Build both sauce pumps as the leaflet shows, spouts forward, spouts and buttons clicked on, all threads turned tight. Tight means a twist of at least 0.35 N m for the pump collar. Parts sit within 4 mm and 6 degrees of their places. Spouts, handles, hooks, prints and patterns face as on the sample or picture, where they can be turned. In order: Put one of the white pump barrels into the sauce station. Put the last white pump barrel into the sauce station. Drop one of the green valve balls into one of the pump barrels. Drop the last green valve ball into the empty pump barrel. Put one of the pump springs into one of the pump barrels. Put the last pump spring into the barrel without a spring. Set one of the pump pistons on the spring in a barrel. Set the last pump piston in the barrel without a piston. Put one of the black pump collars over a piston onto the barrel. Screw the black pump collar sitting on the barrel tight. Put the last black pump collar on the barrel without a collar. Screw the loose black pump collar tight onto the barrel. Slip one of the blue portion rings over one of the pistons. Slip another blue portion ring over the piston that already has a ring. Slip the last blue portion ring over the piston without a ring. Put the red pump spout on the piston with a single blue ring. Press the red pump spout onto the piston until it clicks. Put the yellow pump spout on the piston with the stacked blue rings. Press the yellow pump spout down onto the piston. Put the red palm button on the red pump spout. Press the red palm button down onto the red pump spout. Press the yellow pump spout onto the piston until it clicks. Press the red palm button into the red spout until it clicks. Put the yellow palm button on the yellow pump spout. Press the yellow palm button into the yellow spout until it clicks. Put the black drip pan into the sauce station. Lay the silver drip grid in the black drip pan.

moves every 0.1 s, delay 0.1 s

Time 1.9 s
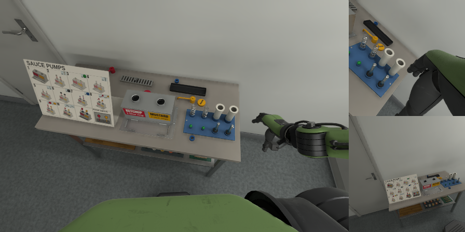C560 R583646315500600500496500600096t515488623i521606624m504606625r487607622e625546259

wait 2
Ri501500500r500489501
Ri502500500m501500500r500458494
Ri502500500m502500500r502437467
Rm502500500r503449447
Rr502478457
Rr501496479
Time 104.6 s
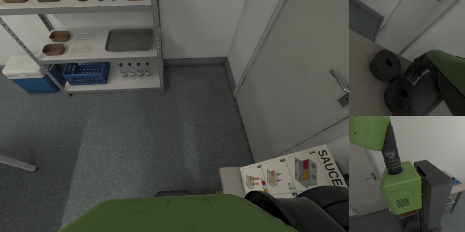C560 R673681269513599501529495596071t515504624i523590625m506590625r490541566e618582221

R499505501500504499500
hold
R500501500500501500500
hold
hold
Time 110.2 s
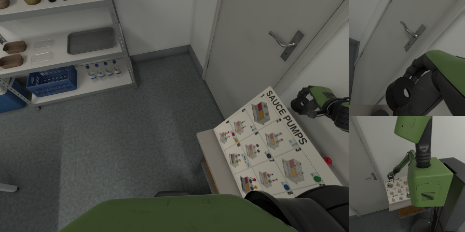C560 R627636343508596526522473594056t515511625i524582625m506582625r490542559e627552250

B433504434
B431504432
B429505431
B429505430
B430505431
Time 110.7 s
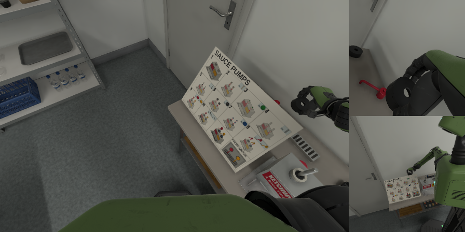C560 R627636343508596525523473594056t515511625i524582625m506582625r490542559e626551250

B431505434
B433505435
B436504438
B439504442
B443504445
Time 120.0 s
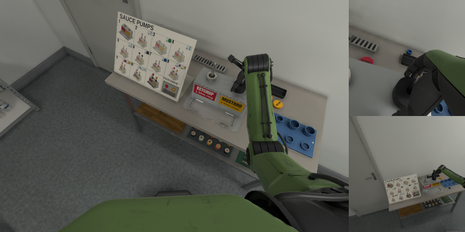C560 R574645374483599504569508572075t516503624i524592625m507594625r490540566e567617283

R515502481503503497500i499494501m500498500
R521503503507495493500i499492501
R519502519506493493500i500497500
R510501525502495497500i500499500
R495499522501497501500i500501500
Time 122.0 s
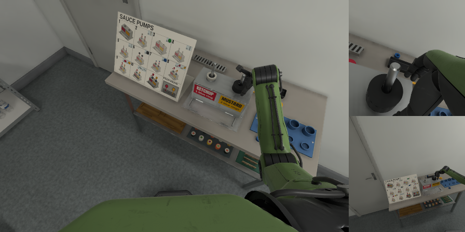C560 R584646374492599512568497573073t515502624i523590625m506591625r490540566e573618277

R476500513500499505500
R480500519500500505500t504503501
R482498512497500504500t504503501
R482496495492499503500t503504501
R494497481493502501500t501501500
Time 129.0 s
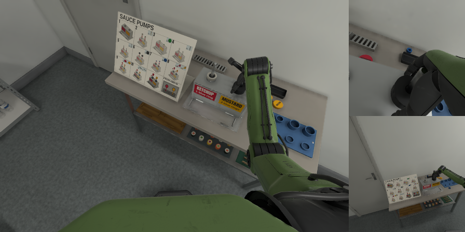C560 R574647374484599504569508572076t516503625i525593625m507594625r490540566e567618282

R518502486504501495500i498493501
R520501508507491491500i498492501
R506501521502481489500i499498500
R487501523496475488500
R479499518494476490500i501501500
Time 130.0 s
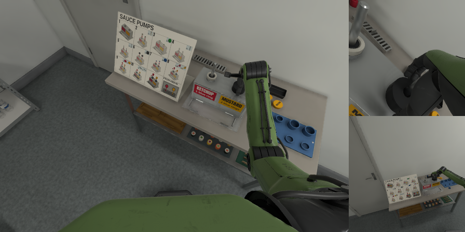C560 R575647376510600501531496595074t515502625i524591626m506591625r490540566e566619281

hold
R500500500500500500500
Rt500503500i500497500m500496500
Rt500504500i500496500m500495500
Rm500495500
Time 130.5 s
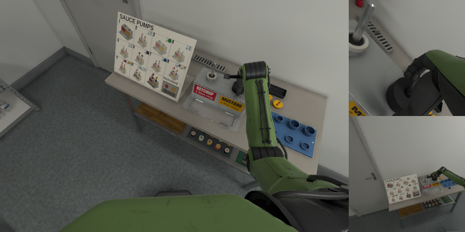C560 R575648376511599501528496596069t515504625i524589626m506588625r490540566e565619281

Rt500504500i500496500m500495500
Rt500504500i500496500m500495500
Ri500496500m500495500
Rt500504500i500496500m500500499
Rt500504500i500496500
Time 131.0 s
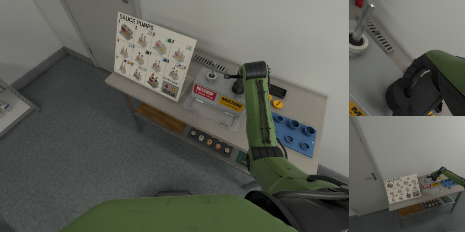C560 R575648376511599501528496596058t515510625i524582626m506584625r490540566e565619281

Rt500504500i500495500m500501500
Rt500499500i499500500
Rt501516498i499492499m500491499r500500499
Rt502533493i498483497m499483496r500500497
Rt504545486i498476495m499478494
Rr500500497
Rt504545485i498474495m500476494r500500497
hold
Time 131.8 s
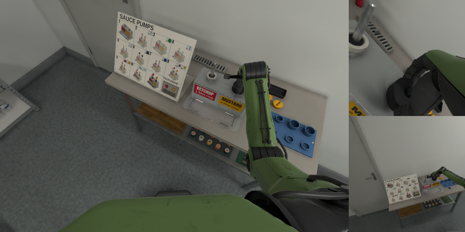C560 R575648376511599501528496596053t515514624i524581625m506582625r490540563e565619281

Rr500500497
hold
Rr500501497
R500500500500503502500
R501500500501506504500
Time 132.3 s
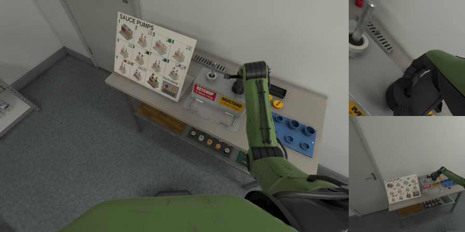C560 R575648376511599501528496596052t516514625i525580626m507582625r490541558e565619281

R501500500501508505500r500501499
R502500500501511507500
R502501500501513508500
R502501499500514509500t507546485i496476495r500501499
R503501499499515509500
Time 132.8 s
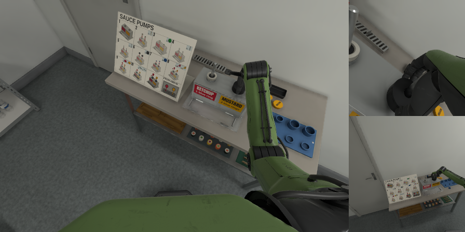C560 R575648376500600502546498589052t511513624i525579626m508582625r490542557e566618282

R503501499499515509500
R503501498499514508500t512547484
R503501498498513507500
R503501498497511506500t516547484
R502501497497509505500
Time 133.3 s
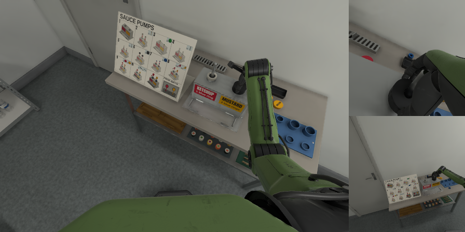C560 R575648377488599505563504578052t508513624i526578626m509582624r490543556e567618283

R502502497t518547484
hold
Rt520547483i495478494m496476494
hold
Rt516536491i496483496m497481496
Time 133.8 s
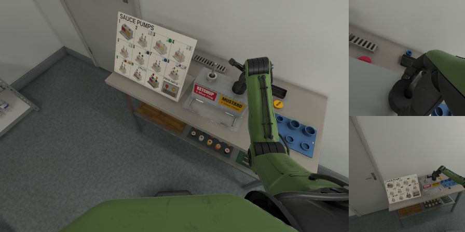C560 R575647377485599505566506574052t508513624i526577626m509582624r490543556e567617284

Rt505513499i499494499m499494499
Rt499499500i500501500m501500500
Rt499498500i500502500m500502501
Rt500497500i499503500m500502501
Rt500497499i499503500m500503500
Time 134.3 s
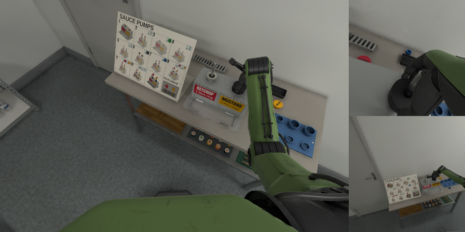C560 R575648376485599504568508573057t508510624i527581626m509585624r490543556e566617284

Rt503490499i498510499m499511500r500498504
Rt505491500i498512500m498511501r500497506
Rt505495501i498508500m498506501r500498507
Rt504500501i499501500m498499500r500500506
Ri499497500m499495500r500500504
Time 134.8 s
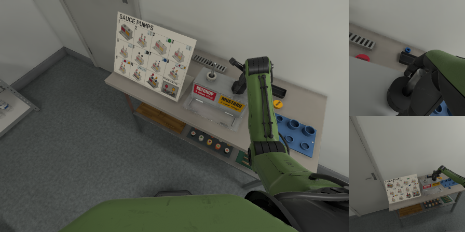C560 R575648376484599503568509572078t513501624i524593626m507595625r490540563e566617284

Rt502502500
Rr500500501
hold
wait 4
R500498500
R501490499500501500500
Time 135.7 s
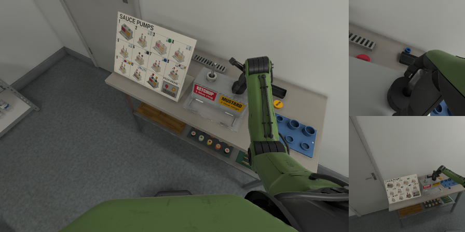C560 R575648376484599503568509572072t515503624i524591626m507591625r490540566e566617284

R505483496501502499500
R518490486505503496500
R531502475509504493500
R538510468511503492500
R539513465512501491500
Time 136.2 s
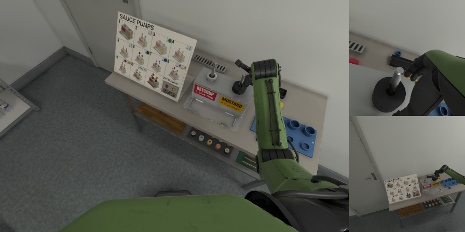C560 R585645369492599513572497569072t515503624i524591626m507591625r490540566e577619271

R538514464512498491500
R538513464511496492500
R539513465511494494500
R540514466509492497500
R542514468507491499500
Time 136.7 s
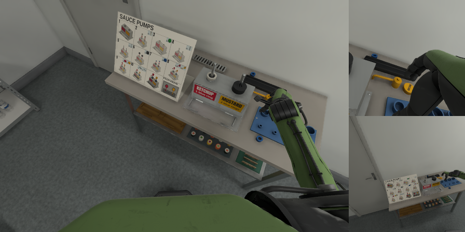C560 R607652350503594534565472570072t515503624i524591626m507591625r490540566e602609240

R545512471504490501500
R545508472502489503500
R545505473500489505500
R543502475498489506500
R539499476496490505500
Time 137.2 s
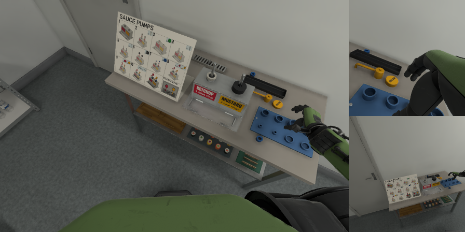C560 R629657336493592538553471579072t515503624i524591626m507591625r490540566e618586233

R529497481496492504500
R519497486497494503500
R509498493
R502499498
hold
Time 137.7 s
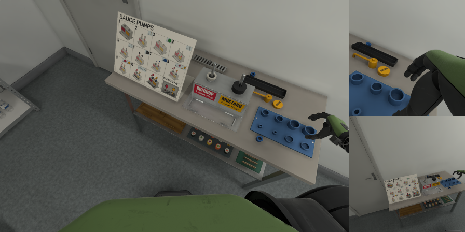C560 R643656327482593532544479587072t515503624i524591626m507591625r490540566e624572235

hold
B502500502
B507500507
B514500514
B521500522
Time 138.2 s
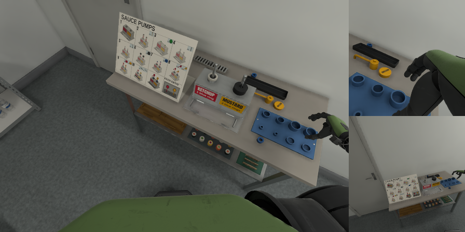C560 R643656327482593532544478587072t515503624i524591626m507591625r490540566e624572236

B529501529
R499500502 B536501537
B542502541
B548502547
B553503552
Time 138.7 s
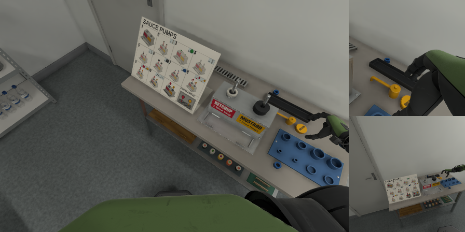C560 R642656327482593532544478587072t515503624i524591626m507591625r490540566e624572236

R498500502 B558503557
B562504561
B565504564
B568504567
B570504568
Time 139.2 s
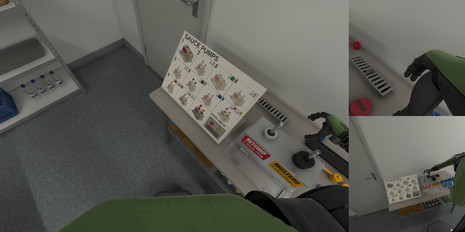C560 R642656327482593532544479587072t515503624i524591626m507591625r490540566e624572229

R499499500 B571505570
B571505571
B571505569
B569505567
B567505566
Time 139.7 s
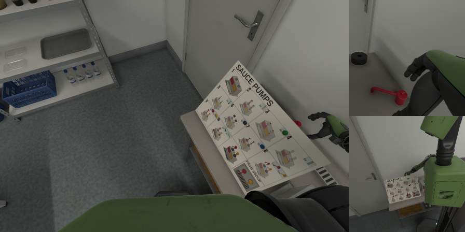C560 R642656327482593532544479587072t515503624i524591626m507591625r490540566e624572228

B565504563
B561504558
B557504556
B553503551
B547503544
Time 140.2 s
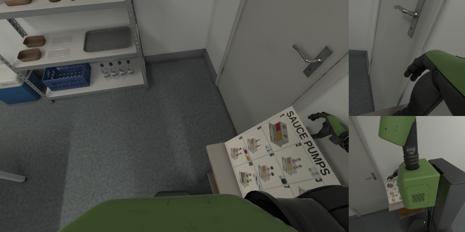C560 R642656327482593531544479587072t515503624i524591626m507591625r490540566e624572235

R500499498 B540502539
B534502533
B528502526
R500499498 B520501518
R501500498 B513501510
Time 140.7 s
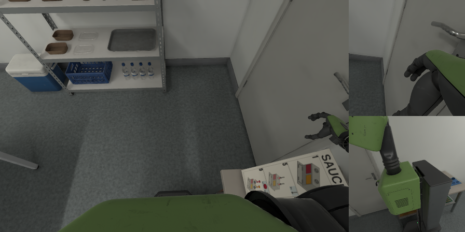C560 R643656326483593531544479587072t515503624i524591626m507591625r490540566e624572234

hold
hold
hold
R499499500
hold
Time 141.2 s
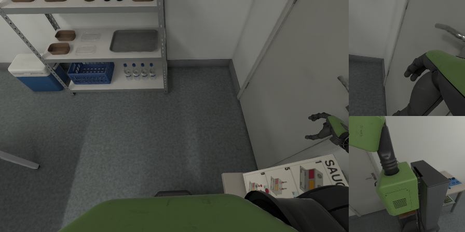C560 R643656327483593532544479587072t515503624i524591626m507591625r490540566e624572236

hold
hold
hold
R503503493499498500500 B500500500
R507508485498495499500
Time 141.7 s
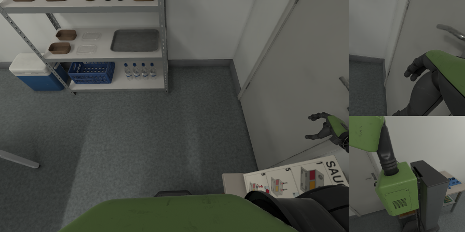C560 R643656326482593531543479588072t515503624i524591626m507591625r490540566e624572235

R508512476496491497500
R508515470494489495500
R507515466493488493500
R506515465492488493500
R511513464491489493500
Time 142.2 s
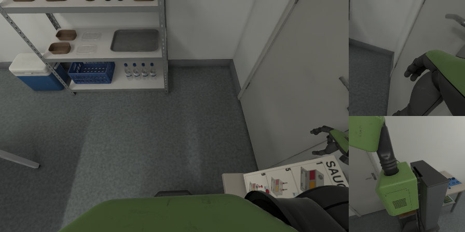C560 R648664309487598517523486596072t515503624i524591626m507591625r490540566e624571233

R517510462491490493500
R521506460492490494500
R522502459494489495500
R520499458495488496500
R517499457495488496500
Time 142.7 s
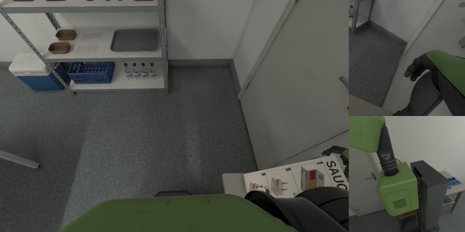C560 R659667287495600503501498600072t515503624i524591626m507591625r490540566e625568231

R513504464496495497500
R509510473497503498500
R504511484499506499500
R501508494500505499500
R500504500500503499500
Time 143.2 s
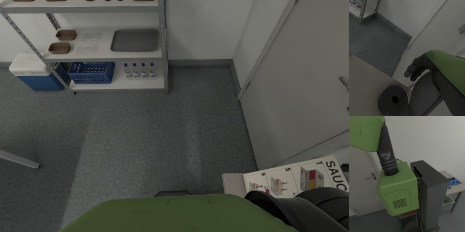C560 R663671274499600499502501600072t515503624i524591626m507591625r490540566e623570227

hold
hold
hold
R499503500500504500500
R499507500500508500500
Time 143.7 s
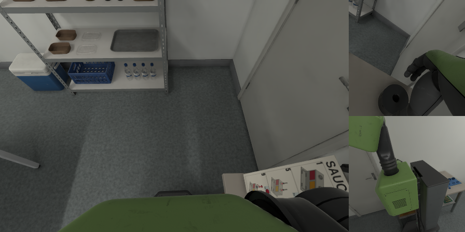C560 R663672274499600499505501600072t515503624i524591626m507591625r490540566e623571226

R499509500500510500500
R499510500500511500500
R499511500500512500500
R499511500500512499500
R500509500501510499500
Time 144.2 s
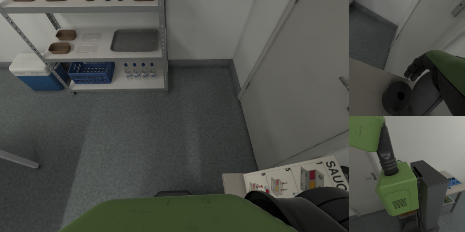C560 R663678274499600499526501596072t515503624i524591626m507591625r490540566e622574223

R500507500501507500500
R500505499500506500500
R500505500500506500500
R500504501500505499500
R500504500500505499500
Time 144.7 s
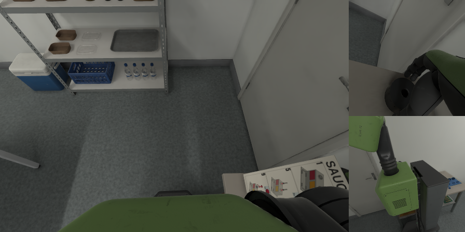C560 R663681274500600500537500593072t515503624i524591626m507591625r490540566e620577222

hold
hold
hold
Rt500505500i500496500m500495500
hold
Rt500505500i500496500m500495500
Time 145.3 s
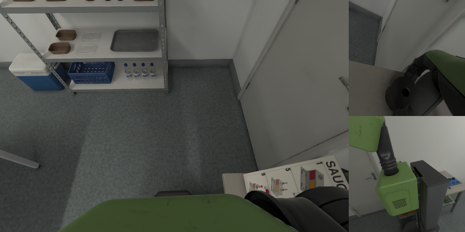C560 R663682274500600500540500592065t515507624i524588626m507587625r490540566e620578221

Rt500505500i500495500m500495500
hold
Rt500504500i500498500
Rt501514499i500494500m500493499r500500498
Rt501524496i499490499m499489497r500500497
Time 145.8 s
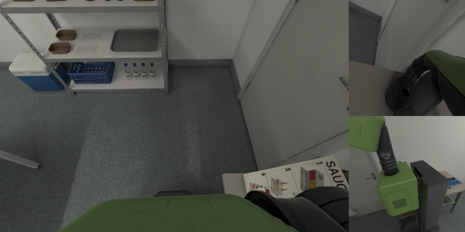C560 R663682274500600500540500592058t515511624i524584626m507583626r490540566e620578221

Rt501522497i499490499
Rt501518498m500490498r500500497
Rt500512499i500493500m501492499r500500497
Rt500509499i500495500m501494500
Rt500507500i500496500m500496500r500500497
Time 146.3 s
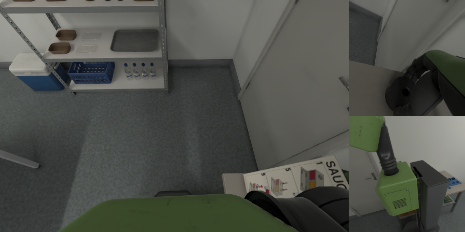C560 R663682274500600500540500592055t515512624i524583626m507583625r490540561e620578221

Rt500505500i499497500
R499499500500498500500t500504500i499498500m500497500r500501499
R500496500500495500500
R500494500500493500500r500501501
R500493501500491500500t500507500i500497500m500496499
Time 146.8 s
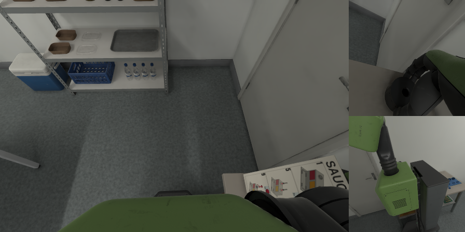C560 R663681274500600500536500593057t515511625i524583626m506583626r490541559e620577222

R498489507500489500500
R496484519500488499500t500508499r500500499
R492483532500490498500i499496500
R488484542501495497500t500509499m500496499r500501498
R486485547502499496500t500508500
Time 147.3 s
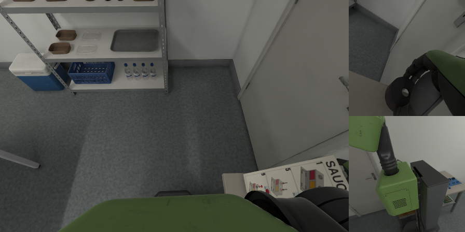C560 R660674284502600500518500598056t515512624i524583626m506582625r490542559e623572227

R484485548503502495500t500506500i500497500
R484484548505504494500m500497500r500500501
R484482548506504492500i500498500
R486479546507505491500i499497500r500499501
R487477545509507491500t500507499m500496499
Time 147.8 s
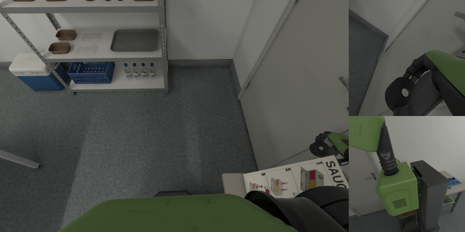C560 R652663313516598509523488597056t515511625i524583626m506583626r490542559e625568235

R489474544510508491500
R491471542509508490500
R492470541509509489500
R493470542508510490500t500506500m501497500
R492469543506511491500i500498500
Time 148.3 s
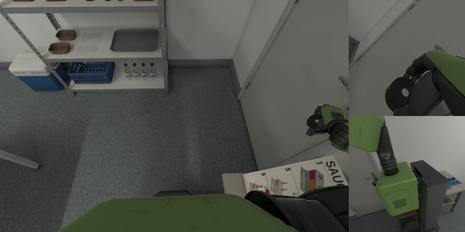C560 R648648336537591520534467588056t515511624i523583626m506582625r490542559e621581238

R490469544504512494500r500500501
R487470545501511497500t500506500
R484470545498510500500
R481471542496508503500
R479474538495505505500
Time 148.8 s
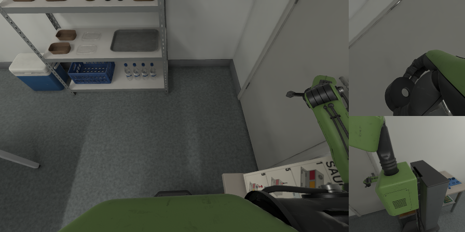C560 R640633359543590511550466580057t515511624i524583626m507583626r490542560e605603260

R481479531494503506500i499497500
R486485522495502505500t500507500
R491491513497501503500
R496496505
R499498500501500500500m500496499r500500499
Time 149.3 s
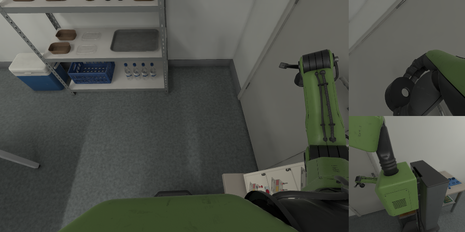C560 R633626370536593503555477580056t515511625i523583626m507583626r490542560e596603277

Rt500508499i500496499
Rt500509499m500495499r500501498
R500500501500500500500 B499500499
Rt500507499i499497500m500496499 B494500497
Rt500506500i499498500m500497500 B488500494
